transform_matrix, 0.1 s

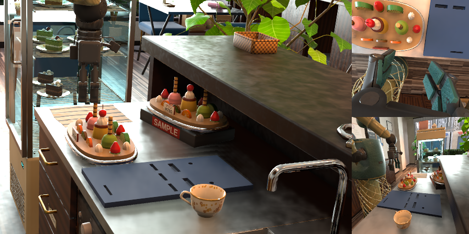R 558 -164 206, 0 0 -100, 0 -100 0, 70. Base. Camera 466 -1686 657, 21 93 -31, 98 -19 8
matrix: 1.000 0.002 0.000 0.558 0.002 -1.000 0.002 -0.164 0.000 -0.002 -1.000 0.206; gripper: 0.070
base: 0.000 0.000 0.000

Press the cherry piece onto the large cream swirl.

done
